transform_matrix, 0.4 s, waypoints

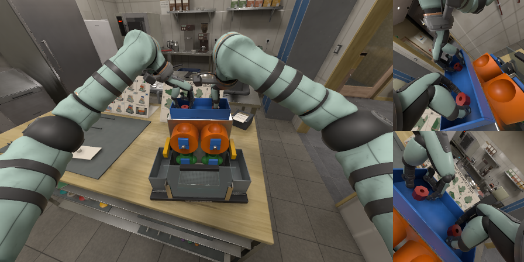R 573 -47 324, 0 0 -100, 100 5 0, 17, tips 14 19 104, 13 60 106, 5 38 53. L 573 62 325, -1 1 -100, -34 94 1, 17, tips 13 -19 104, 12 -61 106, 6 -37 53. Base. Camera 156 3 552, 78 3 -63, 3 -100 0
right matrix: -0.049 0.999 -0.004 0.573 0.999 0.049 0.000 -0.047 0.001 -0.004 -1.000 0.324; gripper: 0.017; thumb: 0.014 0.019 0.104; index: 0.013 0.060 0.106; middle: 0.005 0.038 0.053
left matrix: -0.939 -0.343 -0.011 0.573 -0.343 0.939 0.006 0.062 0.008 0.009 -1.000 0.325; gripper: 0.017; thumb: 0.013 -0.019 0.104; index: 0.012 -0.061 0.106; middle: 0.006 -0.037 0.053
base: 0.000 0.000 0.000

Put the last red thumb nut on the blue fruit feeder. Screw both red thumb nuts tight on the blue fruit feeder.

right matrix: -0.723 0.691 -0.005 0.574 0.691 0.723 -0.002 -0.049 0.002 -0.005 -1.000 0.325; index: 0.013 0.060 0.105; middle: 0.005 0.037 0.056
left matrix: -0.434 -0.901 -0.006 0.574 -0.901 0.434 -0.006 0.062 0.008 0.003 -1.000 0.325; gripper: 0.018; thumb: 0.013 -0.018 0.104; index: 0.012 -0.061 0.105
